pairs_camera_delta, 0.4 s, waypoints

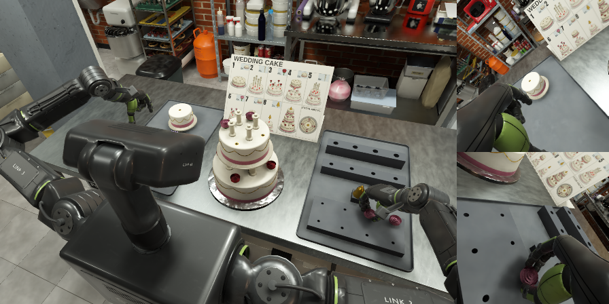R 435 186 876, 8 71 70, -30 -66 69, 24, tips 15 27 124, 24 66 125, 7 65 125, -10 40 60, -21 40 54. L -291 -118 973, 7 71 70, -38 66 -64, 57, tips 15 2 124, 15 -96 126, 6 -44 74, -10 -40 66, -22 -39 59. Base. Camera 826, -7 -71 -70

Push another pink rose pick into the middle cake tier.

R: position x=-9 y=-30 z=-25 rotation rx=+0.0 ry=-0.4 rz=-0.1 grip=-14 thumb thumb_x=+1 thumb_y=+12 thumb_z=-3 index index_x=-1 index_y=-4 index_z=-1 middle middle_x=+0 middle_y=-6 middle_z=-2 ring ring_x=-1 ring_y=+2 ring_z=-4 little little_x=+0 little_y=+1 little_z=-2 | L: position x=+0 y=+0 z=+0 rotation rx=-0.1 ry=+0.4 rz=-0.4 thumb thumb_x=+1 thumb_y=-1 thumb_z=+0 index index_x=+0 index_y=-1 index_z=+0 middle middle_x=+0 middle_y=+0 middle_z=+0 ring ring_x=+0 ring_y=+0 ring_z=+0 little little_x=+0 little_y=+0 little_z=-1 | base forward=+0 left=+0 turn_left=+0.0
